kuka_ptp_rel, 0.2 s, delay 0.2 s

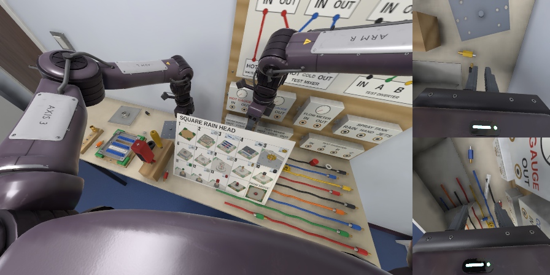R joints 124 20 -126 92 -66 31 -86, 520 -112 216, -1 0 -100, 90 -43 -1, 54. L joints 99 24 -117 68 -71 16 35, 594 190 100, 0 0 -100, 99 -17 0, 14. Torso joints 783. Base. Camera 130 12 634, 57 9 -81, 16 -99 0

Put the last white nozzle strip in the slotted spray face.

R: PTP_REL {A1 -5.46, A2 -0.56, A3 -1.03, A4 -1.34, A5 2.86, A6 -4.58, A7 2.75}
